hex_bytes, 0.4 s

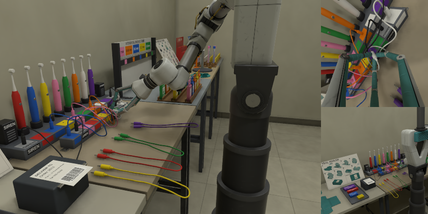R -202 347 1016, -74 63 23, 60 78 -19, 11, tips 0 -15 199, 10 6 198, -8 5 198. Base. Camera 391, 0 31 95, 100 1 0

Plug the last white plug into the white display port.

8077E2768800800800FFF80080D7F87EF7F97FD8107F37F8800800800
